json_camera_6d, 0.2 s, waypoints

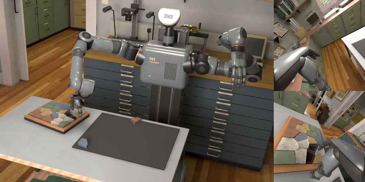R -339 112 1881, -7 90 42, -52 -39 76, 50, tips 17 1 124, 28 91 125, 6 44 75, -13 41 67. L 468 -56 1622, -6 90 42, 1 -42 91, 96, tips 17 13 122, 29 -106 123, 6 -107 125, -18 -107 121. Base. Camera 990, 6 -90 -42
{"right": {"position": [-0.339, 0.112, 1.881], "rotation": [-0.850, 0.169, -0.499, -0.523, -0.390, 0.758], "gripper": 0.050, "thumb": [0.017, 0.001, 0.124], "index": [0.028, 0.091, 0.125], "middle": [0.006, 0.044, 0.075], "ring": [-0.013, 0.041, 0.067]}, "left": {"position": [0.468, -0.056, 1.622], "rotation": [-0.998, -0.063, -0.013, 0.015, -0.424, 0.906], "gripper": 0.096, "thumb": [0.017, 0.013, 0.122], "index": [0.029, -0.106, 0.123], "middle": [0.006, -0.107, 0.125], "ring": [-0.018, -0.107, 0.121]}, "base": [0.000, 0.000, 0.000]}

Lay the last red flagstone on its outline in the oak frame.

{"right": {"position": [-0.290, 0.113, 1.886], "rotation": [-0.715, 0.255, -0.651, -0.696, -0.350, 0.627], "gripper": 0.050, "thumb": [0.016, 0.001, 0.124], "index": [0.027, 0.091, 0.125], "middle": [0.006, 0.044, 0.074], "ring": [-0.013, 0.041, 0.066]}, "left": {"position": [0.469, -0.056, 1.622], "rotation": [-0.998, -0.064, -0.013, 0.015, -0.424, 0.906], "gripper": 0.096, "thumb": [0.017, 0.013, 0.122], "index": [0.029, -0.106, 0.123], "middle": [0.006, -0.107, 0.125], "ring": [-0.018, -0.107, 0.121]}, "base": [0.000, 0.000, 0.000]}
